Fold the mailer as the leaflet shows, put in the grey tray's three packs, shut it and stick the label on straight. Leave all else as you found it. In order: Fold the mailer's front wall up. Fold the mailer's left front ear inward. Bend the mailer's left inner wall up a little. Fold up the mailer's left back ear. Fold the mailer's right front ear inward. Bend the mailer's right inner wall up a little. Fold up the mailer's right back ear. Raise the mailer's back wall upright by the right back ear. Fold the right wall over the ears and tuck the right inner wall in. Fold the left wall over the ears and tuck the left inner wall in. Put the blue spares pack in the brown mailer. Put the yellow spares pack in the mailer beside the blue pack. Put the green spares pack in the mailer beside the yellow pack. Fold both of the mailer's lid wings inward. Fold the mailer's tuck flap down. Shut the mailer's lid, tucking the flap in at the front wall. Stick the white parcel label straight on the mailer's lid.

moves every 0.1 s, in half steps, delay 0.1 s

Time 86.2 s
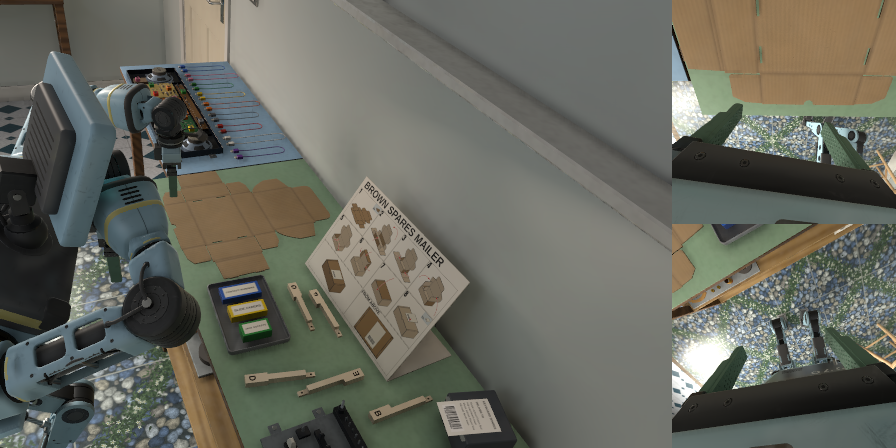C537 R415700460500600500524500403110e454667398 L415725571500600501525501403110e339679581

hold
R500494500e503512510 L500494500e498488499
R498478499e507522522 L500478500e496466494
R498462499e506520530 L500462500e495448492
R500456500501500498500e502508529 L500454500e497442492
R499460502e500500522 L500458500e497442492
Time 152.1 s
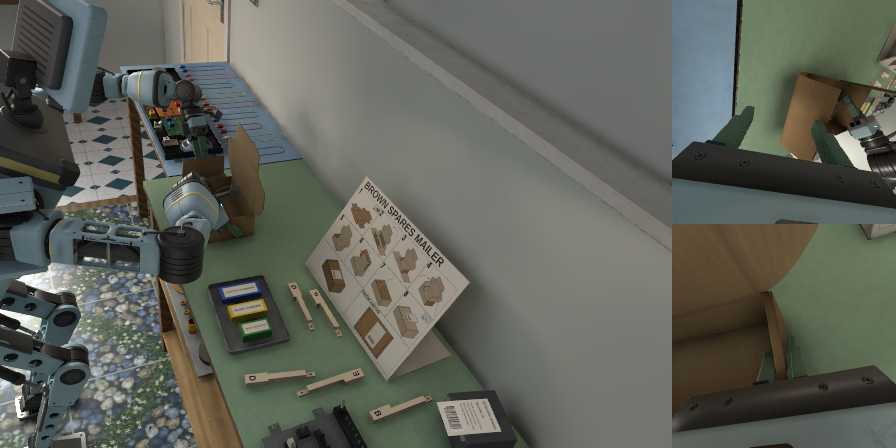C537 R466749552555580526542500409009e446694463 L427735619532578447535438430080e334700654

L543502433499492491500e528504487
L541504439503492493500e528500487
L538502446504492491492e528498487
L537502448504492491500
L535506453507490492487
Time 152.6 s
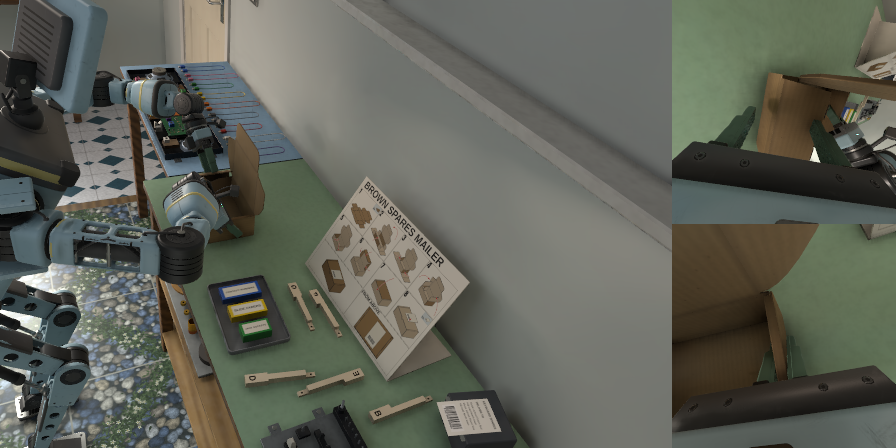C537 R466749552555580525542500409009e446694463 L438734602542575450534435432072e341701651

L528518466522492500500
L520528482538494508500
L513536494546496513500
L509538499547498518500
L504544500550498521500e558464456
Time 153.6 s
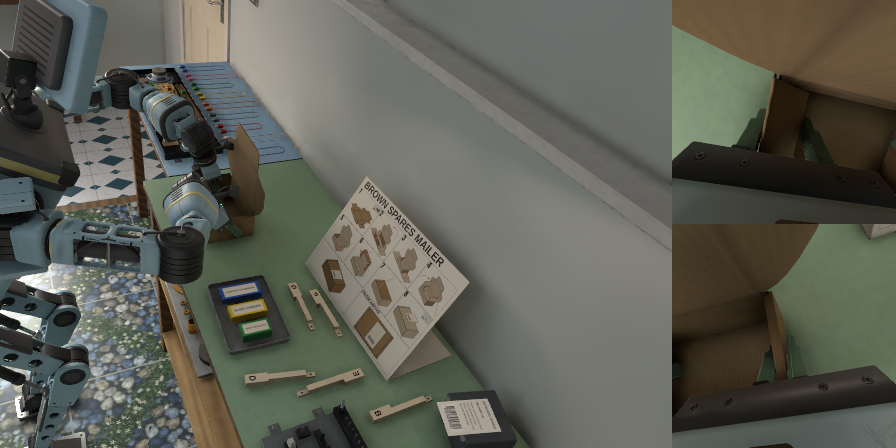C537 R466749552555580526542500409009e446694463 L442750597524597511545499411042e366689634

L493506523500500500475
L495500518500498500473
hold
hold
hold
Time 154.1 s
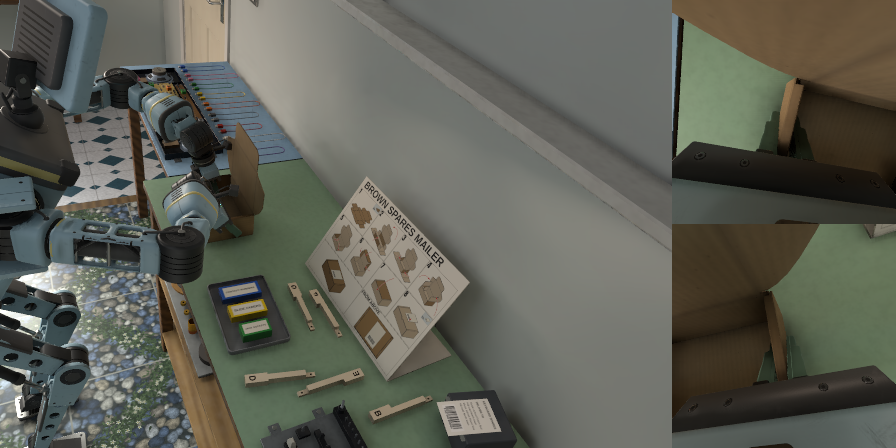C537 R466749553555580526543500410009e446694463 L441751601523597512545500411014e364690635

hold
L504500500
hold
hold
L504496500505500487497
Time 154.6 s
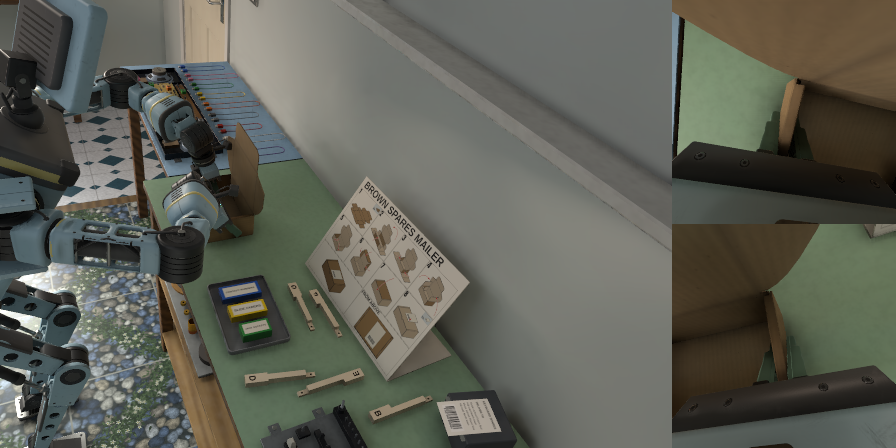C537 R466749553555580526543500409009e446694463 L441751601523597512545501411013e364690635

L504494500510502474500
L503492499515502467500
L503492499514500469500e483492515
L503496499511500470497e487496512
L503502497511502472500
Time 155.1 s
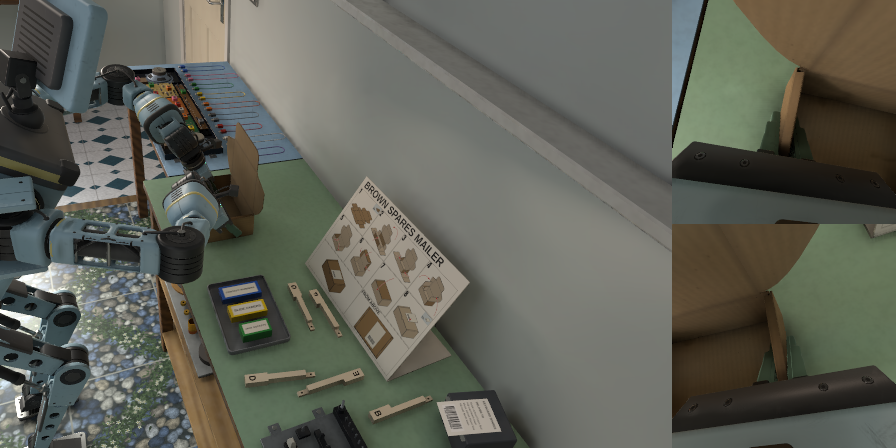C537 R466749553554580526543500410009e446694463 L441750602543587523545501411012e361689638

L503512497509502478497
L502524494506502483500
hold
hold
L500528494502504494497
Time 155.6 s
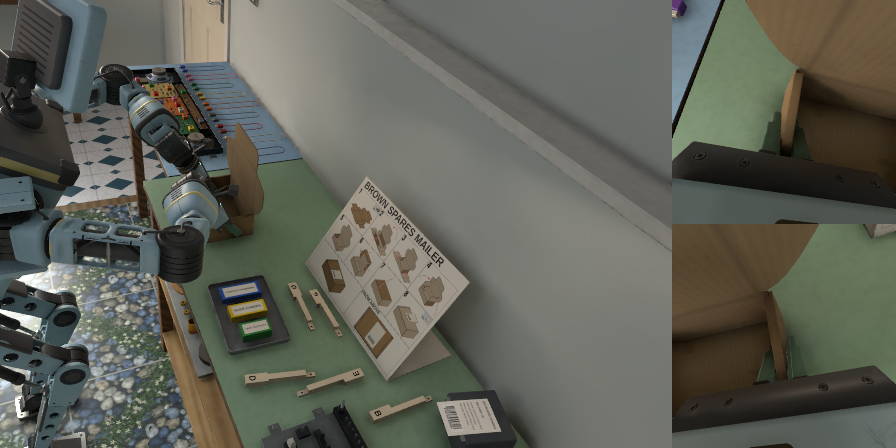C537 R466749553555580526543500410009e446694464 L441749602553580528546500411010e360690640

hold
hold
R499520497501500496508 L499512491501502496513
R498504499501500498517 L499494491499502497518
R495480496499500504500 L494464493495502507500e494476504
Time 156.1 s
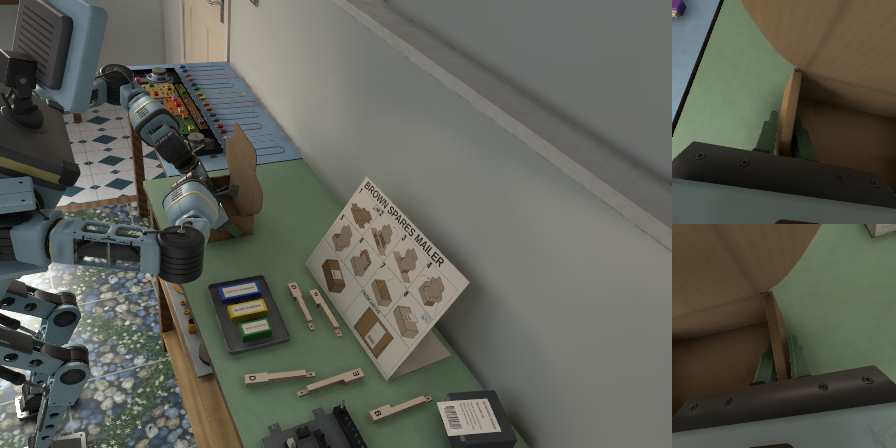C537 R465749553554580526543500410022e446694463 L441749601553581527546500411026e360690640

R490450494495500509500 L487430495494502517500e496452500
R487422491491500518500 L480410497489506524500e490444503
R485414483485500528508 L480412503487516527504e484450509
R498434465483500532500 L482420519491540524500
R515460444485500533511 L485426533492562516503
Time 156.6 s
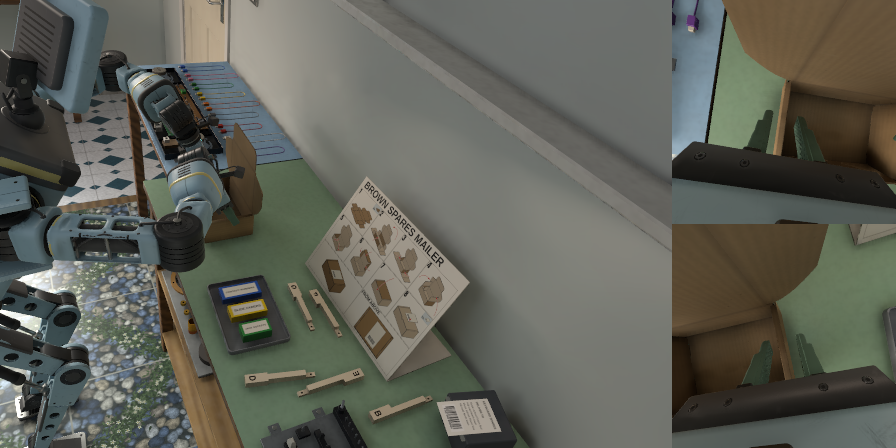C537 R462733550539590519543500410034e446686463 L437729601539591515536500407031e357679641

R534484412483500534500 L486436542493572512500
R546488391482500536505 L490436543494574510500
R553496374486500531500e489500427 L499444540493574506500
R556506365490500522505e484502419 L508454540494574500504e494504504
R556510365492502516500e480508424 L518466537493574491500e501510498
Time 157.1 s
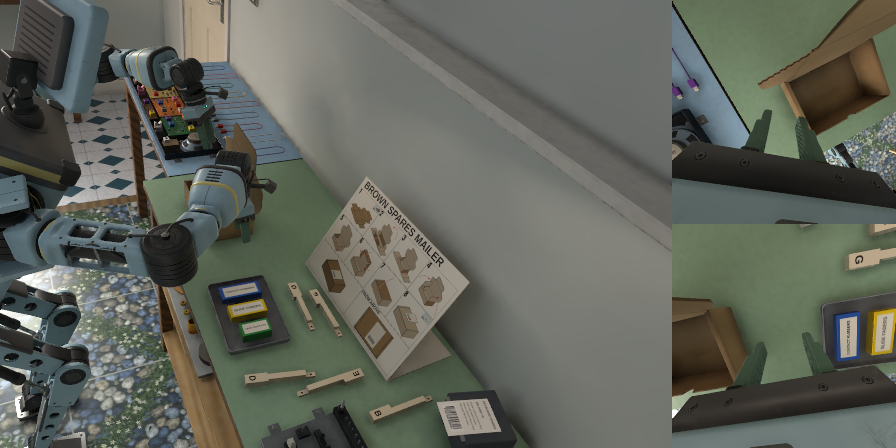C537 R473729523511599506544501410055e444683449 L434712611530594485472494404038e348677647

R553510373492502514500e481508437 L526472533490572481500e505516498
R543510399493500512500e485506456 L532482534489572479500
R531506430495500509500 L535480533490568477500
R516506463 L530488529491558479500
R505502487497500501503 L522492521493544484503
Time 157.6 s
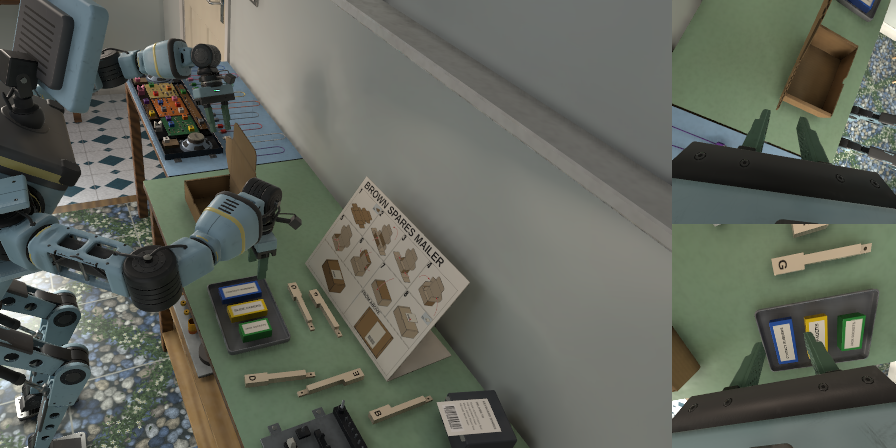C537 R484731496500600501543501410055e440684434 L441705620527586457419496442038e352680645

L511494511497526492500
hold
hold
hold
hold
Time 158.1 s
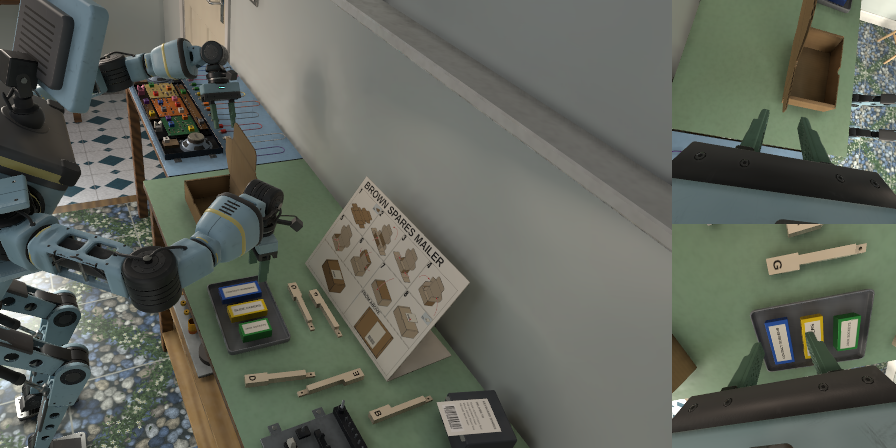C537 R484731495500600500543500410058e440685434 L443704622524584451410499455041e358681641

L502502501
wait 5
R498500499 L498498499
hold
hold
hold
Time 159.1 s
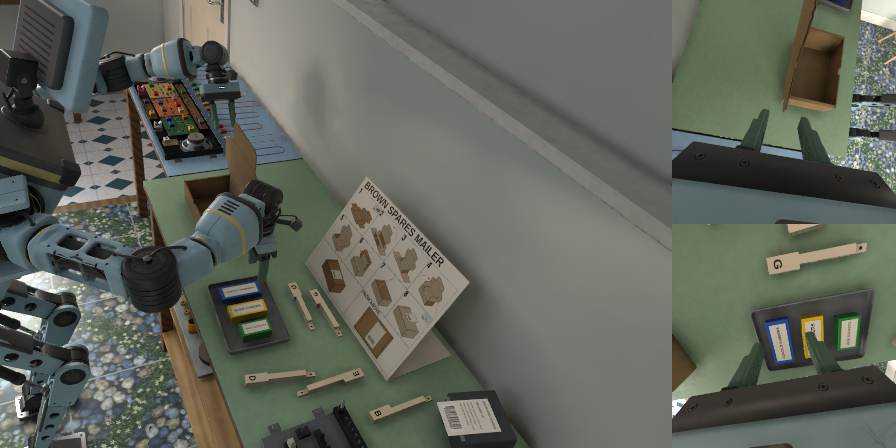C537 R484731495500600500543500410058e440685434 L443704622524584451411500455041e357681641

R477526498500504500497
R456552496500506500500
R453564495500506500500
R462562498500506500500
R478560500
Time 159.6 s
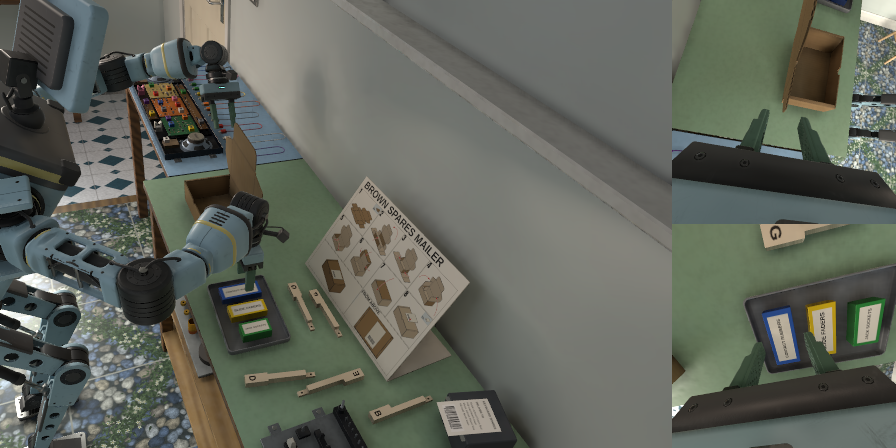C537 R476741494500600500540500408055e438688429 L443704622524584451411500455041e357681641

R494552500e498512495
R500532500502500501500
R500510500502500501497
hold
hold
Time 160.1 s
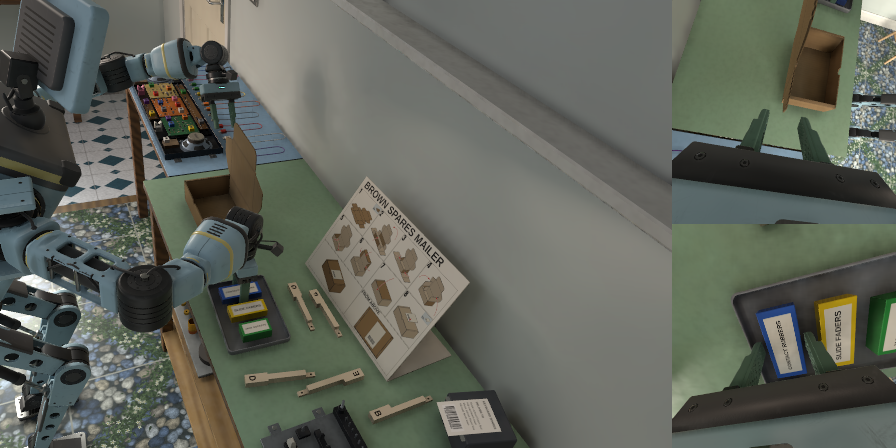C537 R474750495500600500539500408055e437691428 L443704622524584451411500455041e358681641

hold
hold
R500500500500500500497
hold
R500500500500500500497
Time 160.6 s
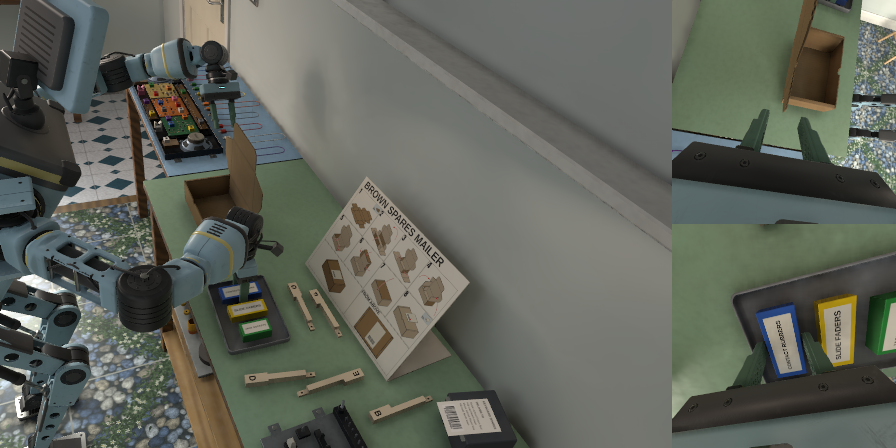C537 R474750495500600500539500408050e437691428 L443704622524584451411500455041e358681641

hold
R500500500500500500497
hold
R500500500500500500497
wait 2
R500494500
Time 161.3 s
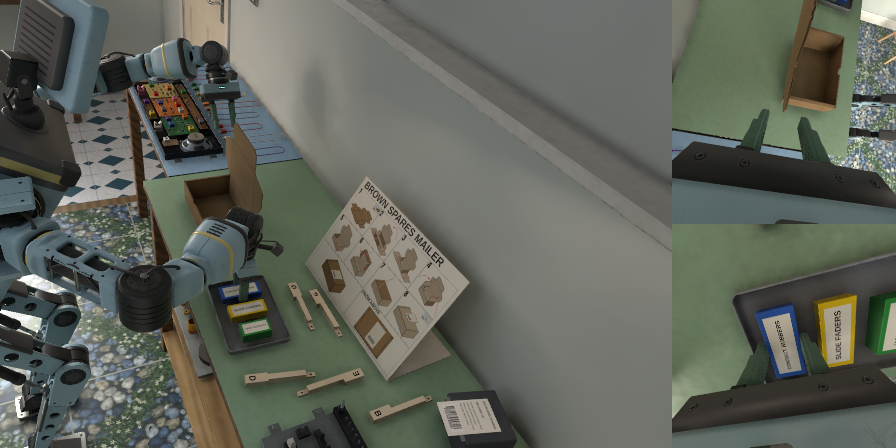C537 R474750495500600500539500408043e437691428 L443704622524584451411500455041e358681641

R499466502
R497436514
R487418551
R476416589
R469434619498498499500e531464591
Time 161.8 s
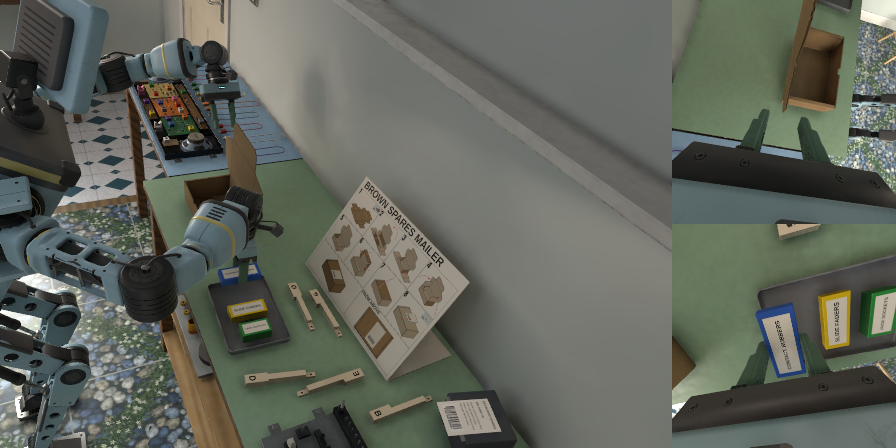C537 R472736502500600501539501408043e439688431 L443704622524584451411500455041e358681641

R466456633498496499500e530468612
R464480638500494500500e523482618
R463494642503494499500e515488623
R459504641500494500500
R455502639500496500500
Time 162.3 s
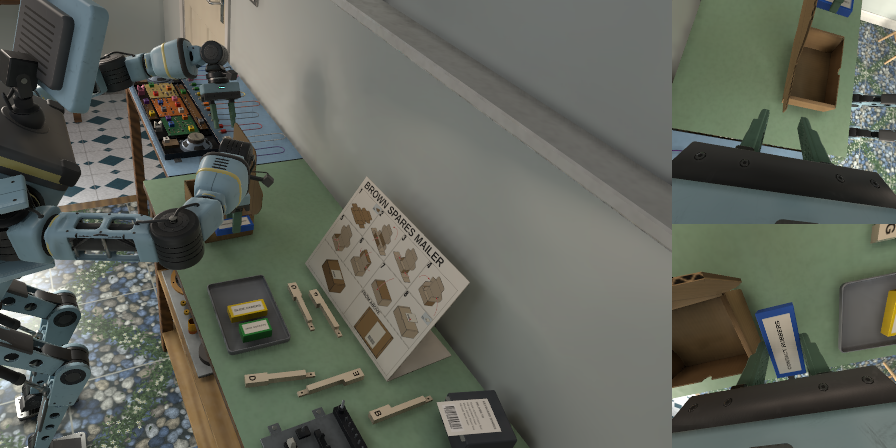C537 R463728538500600500543500410043e445681460 L443704622524584451411500455041e358681641

R446504636
R439506631e474498623
R436508628e463494619
R441506621
R451504599
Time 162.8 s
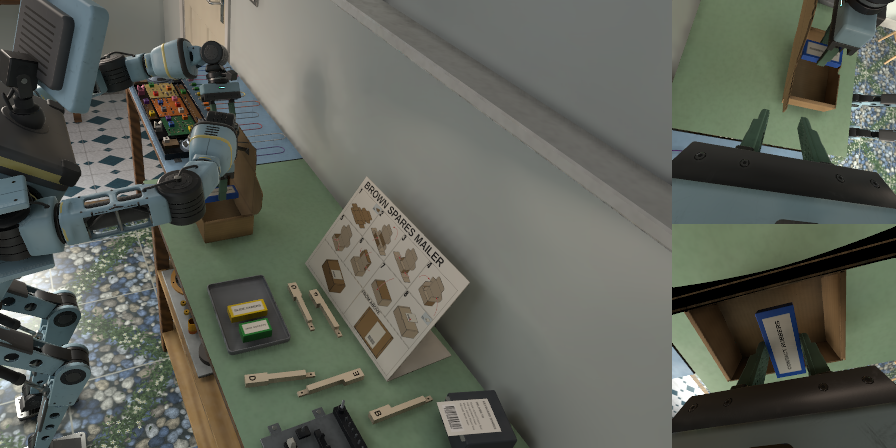C537 R448730573500600499544500410043e440681495 L443704622524584451411500455041e358681641

R464504572
R481502538503498499500
hold
hold
R503500499
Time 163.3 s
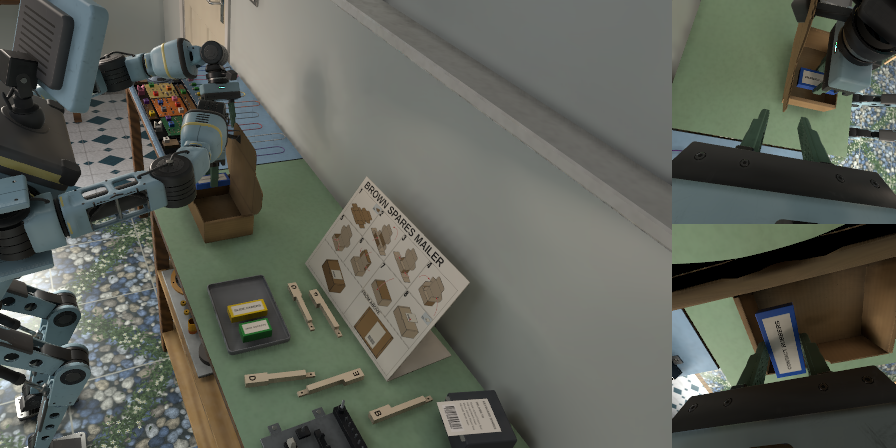C537 R441730586500600500544500410043e431682510 L443704622524584451411500455041e357681641

R502504501
R501530503
R503558503
R503574503
R503572503500502500500e499532502
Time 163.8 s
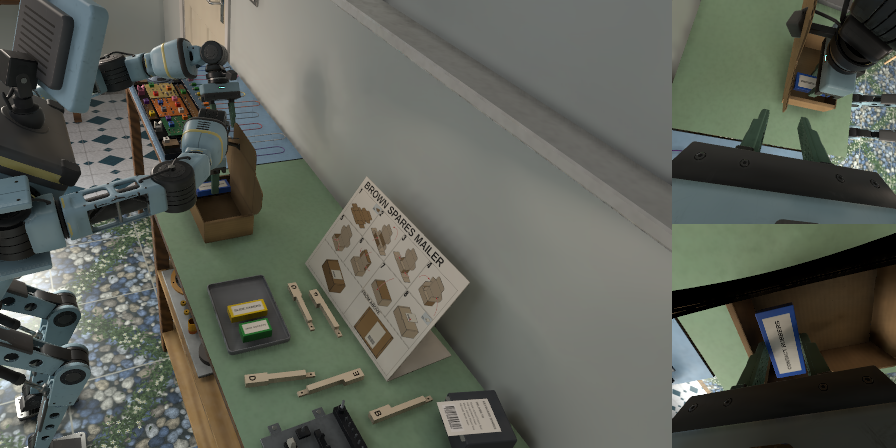C537 R442739587500600500544500410043e432685511 L443704622524584451411500455041e357681641

R502560501
R500542500
R500522500
R500508500500500500509
hold
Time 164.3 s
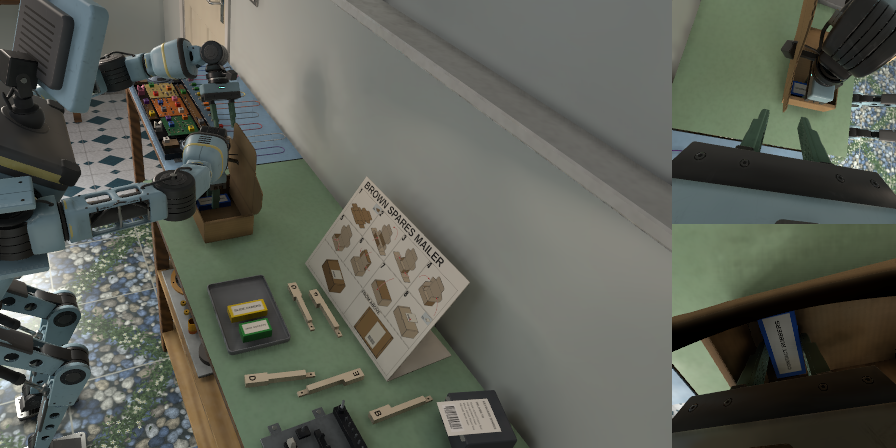C537 R442750587500600500544500410043e432692511 L443704622524584451411500455041e357681641

hold
hold
R500494500
R500464500
R501432498
R506412490
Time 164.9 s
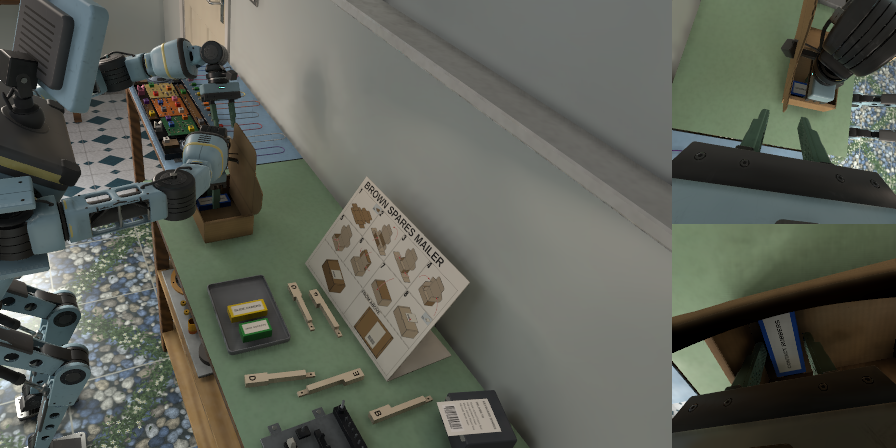C537 R442748587500600500544500410052e432691511 L443704622524584451411499455041e357681641

R514412473e512448475
R534440434
R552470393
R562488372
R563492370e539498376
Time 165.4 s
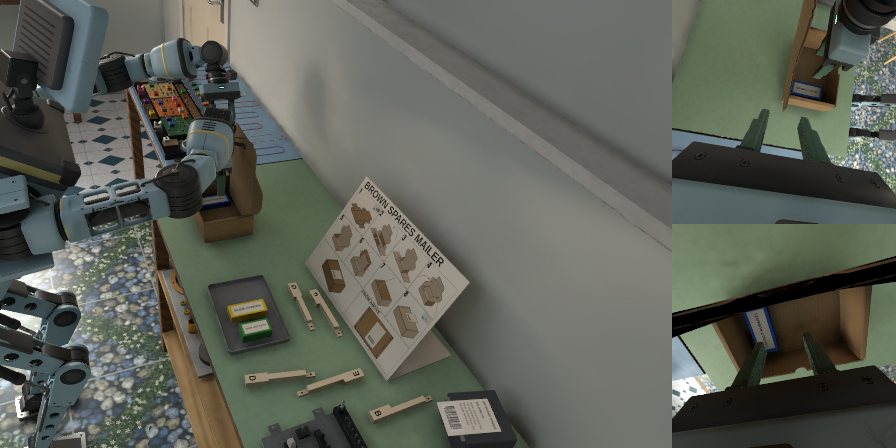C537 R449730574500600500544500410052e438682498 L443704623524584451411500455041e357681641

R562496372e527498380
R560496371e516498380
R557504370e508502385
R554512366497502501500
R551516367497504501500
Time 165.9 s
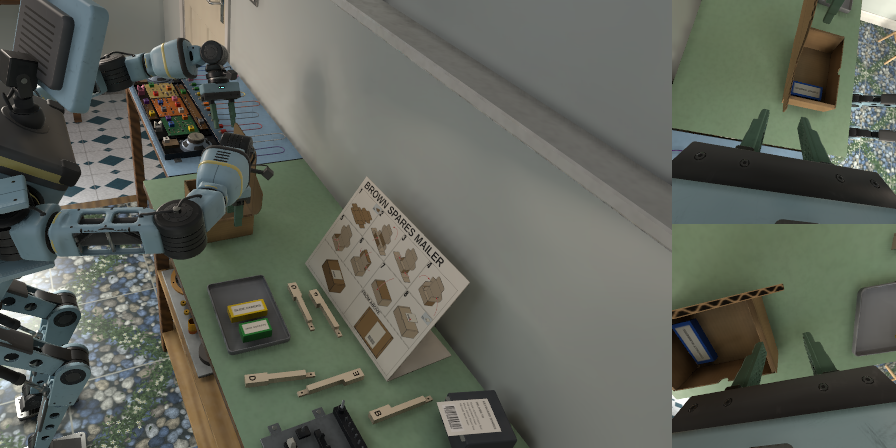C537 R465729539500600501544500410052e445682465 L443704622524584451411500455041e357681641

R549516367500506500500
R548516369e477512397
R548516369500504500500e473506408
R547514372e470506418
R543512384498504499500
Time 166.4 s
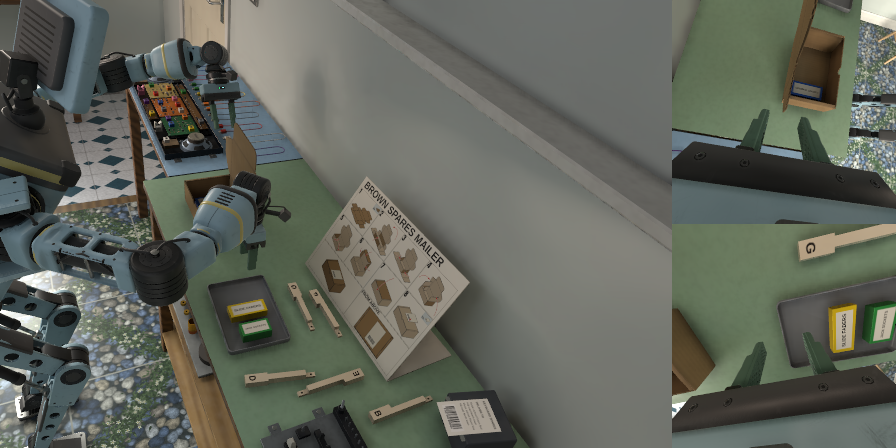C537 R478734503500600501540501408052e441685436 L443704622524584451411499455041e358681641

R533514408
R524508438
R511502470
R504500491
hold
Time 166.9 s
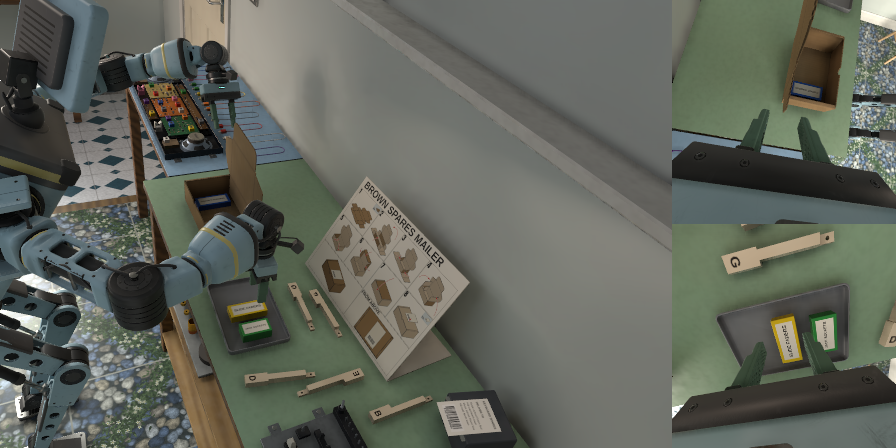C537 R486736482500600500539500408052e435687424 L443704622524584451411500455041e357681641

hold
hold
R481530493
R467560485
R473570486
R489558496501500503500
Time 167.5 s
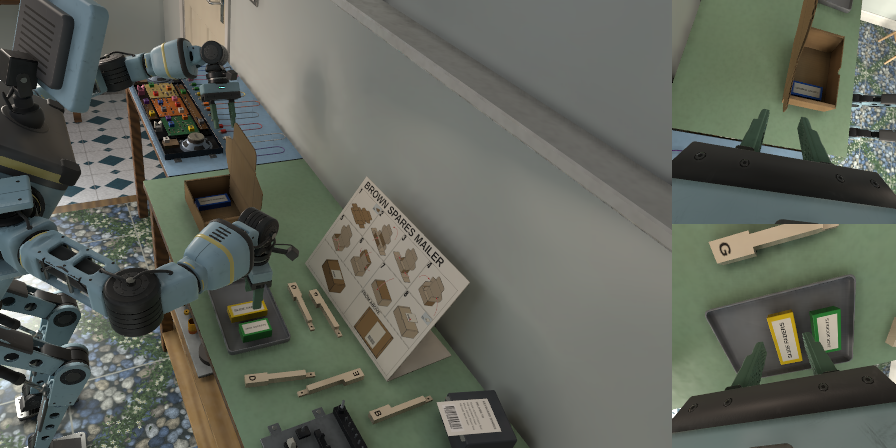C537 R483742480500600500539499408052e434689421 L443704623524584451411500455041e357681641

R497536501
R500514500500500500497
hold
R500498500500500500497
hold
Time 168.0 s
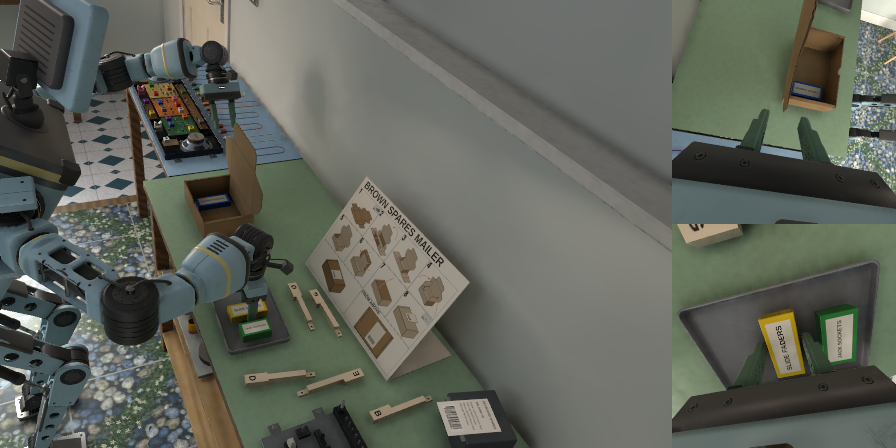C537 R481750479500600500538500408049e433692420 L443704622524584451411500455041e357681641

R500500500500500500497
hold
R500500500500500500497
hold
R500500500500500500497
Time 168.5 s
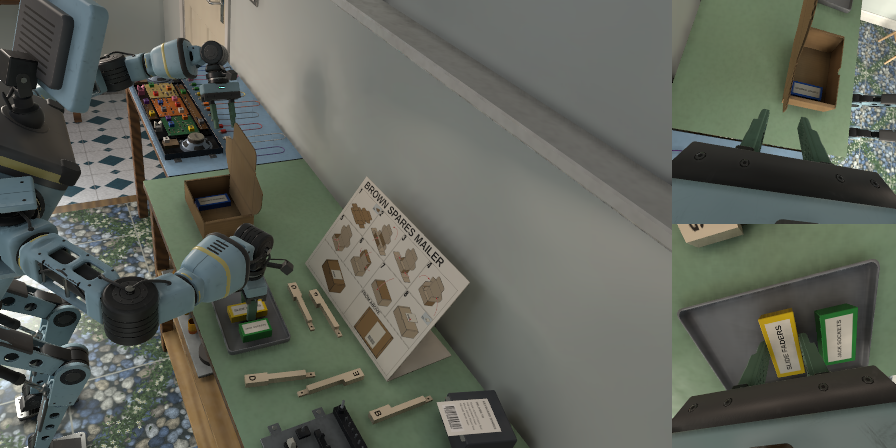C537 R481750479500600500538500408041e433692420 L443704622524584451411500455041e357681641

hold
R500494500500500500497
R499466504e503482503
R498432516e505472508
R488414553e515470527
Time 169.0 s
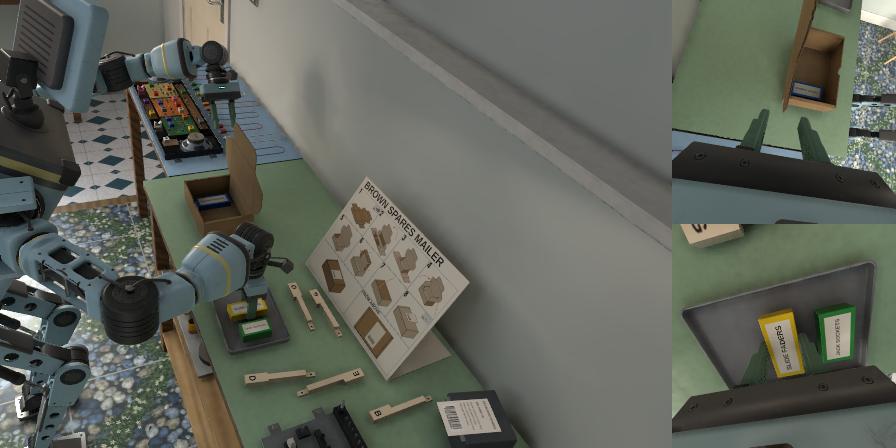C537 R481748480499600500538500408039e433691420 L443704622524584451411500455041e357681641

R477414594e530466556
R468436623500498500500
R463460636
R459482641500496500500
R456494642e530488612
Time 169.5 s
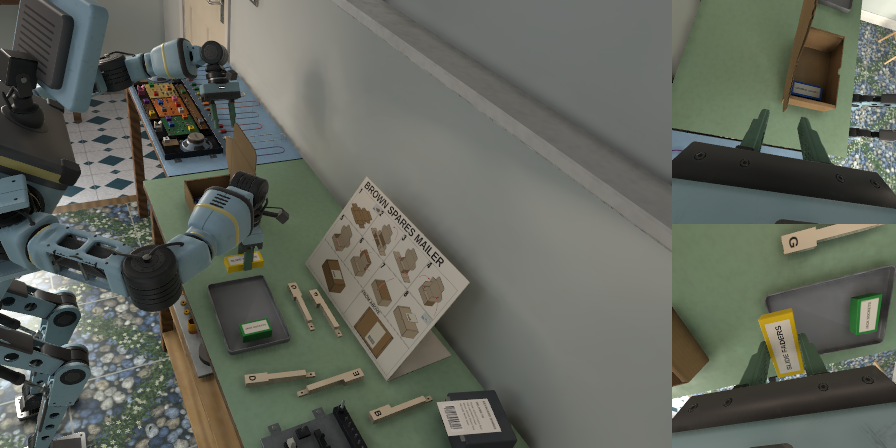C537 R475729505500600500539500408039e441684437 L443704623524584451411499455041e357681641

R456500644500496500500e521484619
R456500644500494500500
R454500643 L500496500501500498500
R447508638502498501500
R444506635e482496624
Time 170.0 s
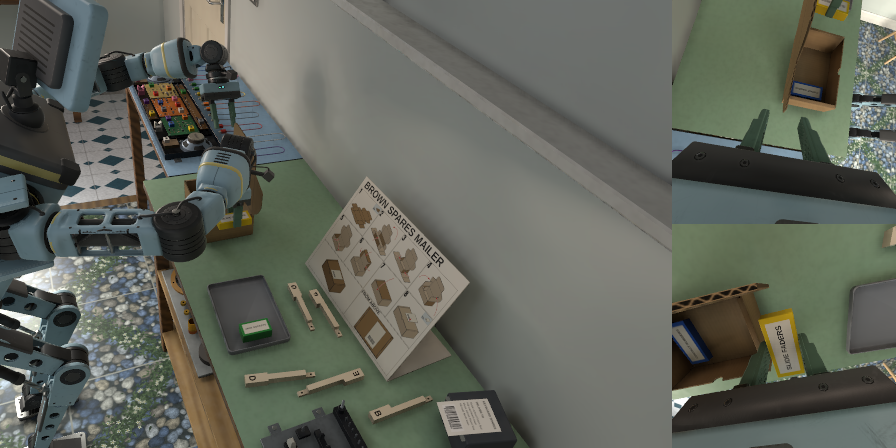C537 R463729543500600499543499410039e445682469 L443704622524584451411500455041e357681641

R441508625e474496618
R451506599e472498594
R465504570
R484504537
hold
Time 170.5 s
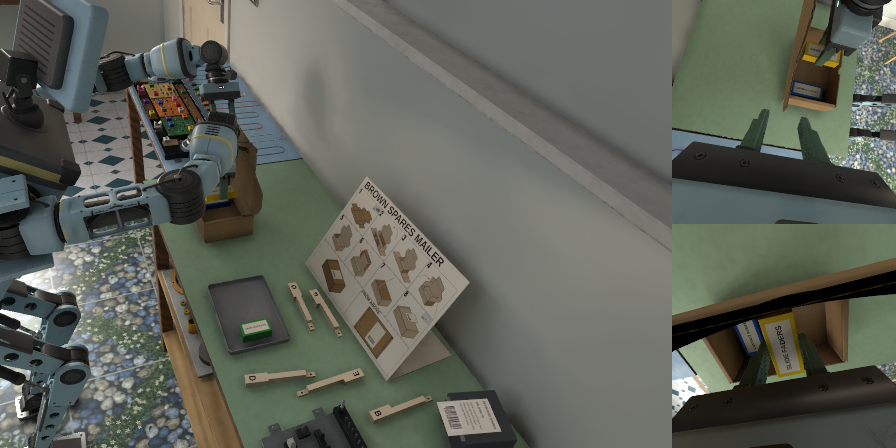C537 R449730572500600500543500410039e439681497 L443704623524584451411500455041e357681641

hold
R501498498
hold
hold
R500530500
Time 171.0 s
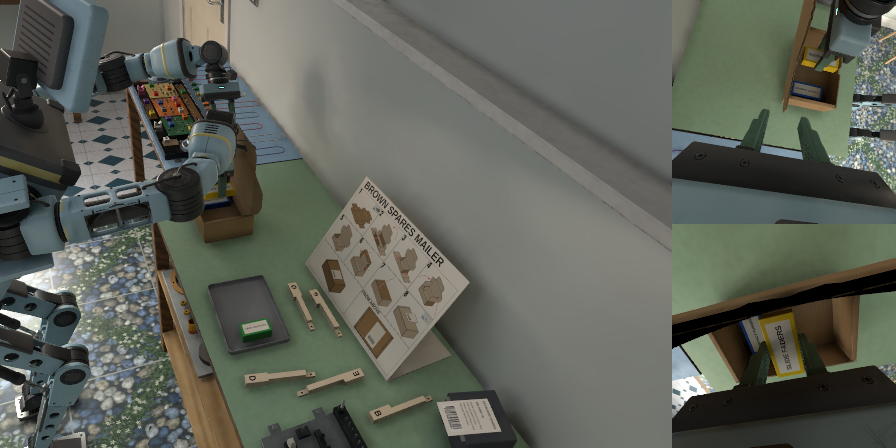C537 R449730574500600500543500410039e438682498 L443704622524584451411500455041e357681641

R500560500
R499578497
R499572497
R498560499
R499542502e499516502
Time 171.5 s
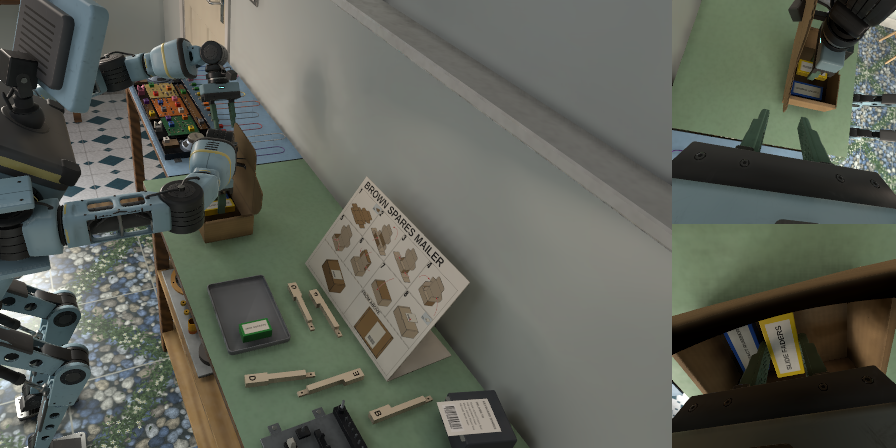C537 R448746574500600500543500410039e439690498 L443704622524584451411500455041e357681641

R500524500500498500500
R500508500500498500509
hold
hold
hold
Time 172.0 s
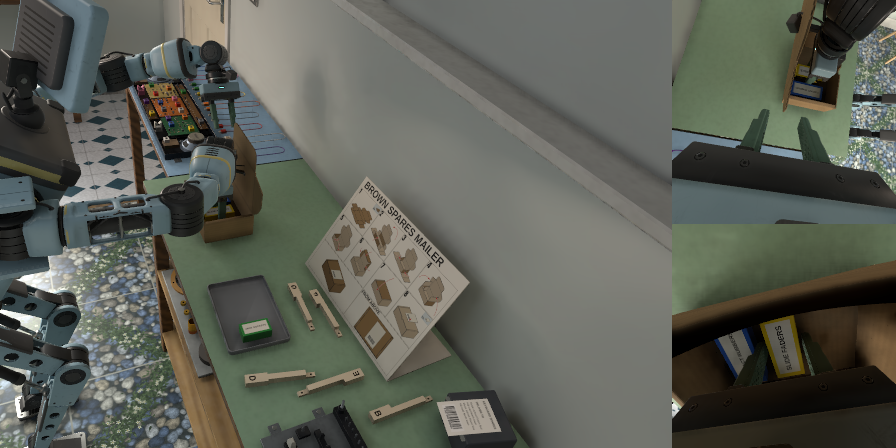C537 R448751574500600500544500410048e439692498 L443704622524584451411500455041e357681641

R500492500
R500464500
R501432498
R506414490
R514412473500500500503e507452477
R534438434e519462439
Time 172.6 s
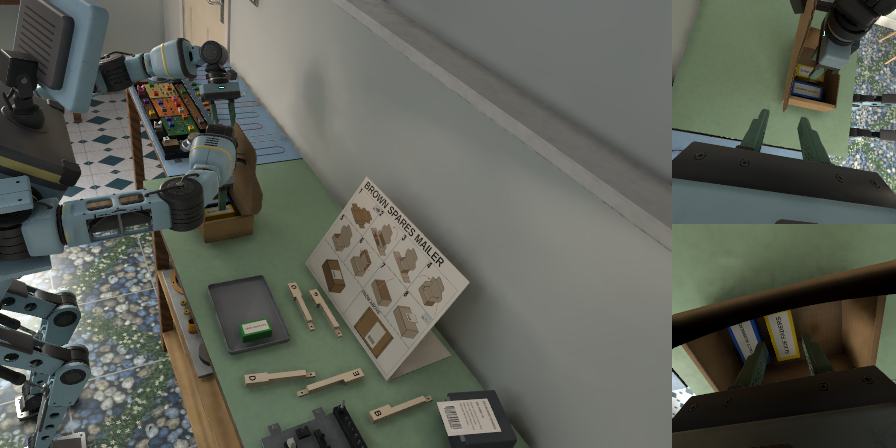C537 R449739573500600500544500410048e439686497 L443704622524584451411500455041e357681641

R552466393e529484397
R562486372e527496384
R561492369e519498385
R557500370498502499500e508502383
R555506369e500508384
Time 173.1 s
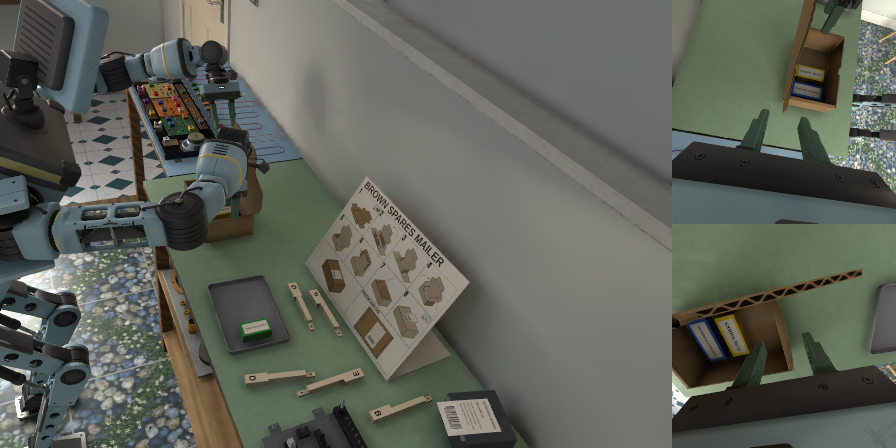C537 R462729546500600501544501410051e445681472 L443704622524584451411500455041e357681641

R553508368500502500500e492512388
R551512367499504502500e484512391 L500500500
R551512367e478510401 Le497494501
R550512369498502499500e473510408
R550510369498502499500e471508418
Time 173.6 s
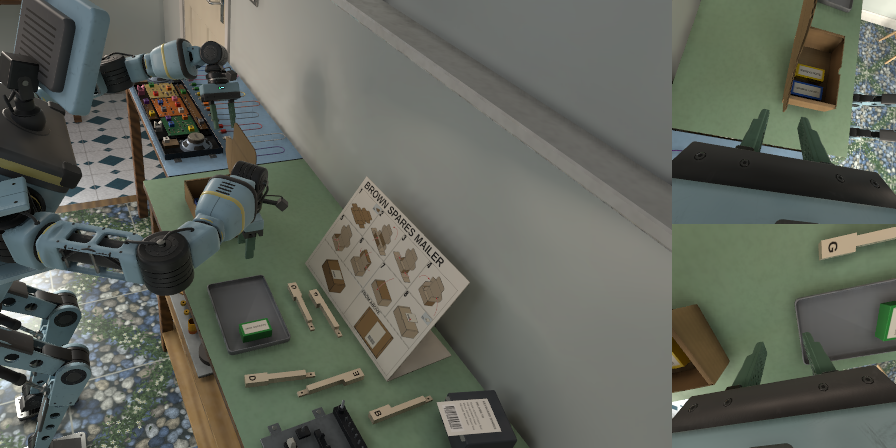C537 R476731511500600500542501409051e442684442 L443704622524584451411500455041e357681641

R549514367497504501500e469508426
R550510371
R549510379500502500500
R538512401500502500500
R527506429
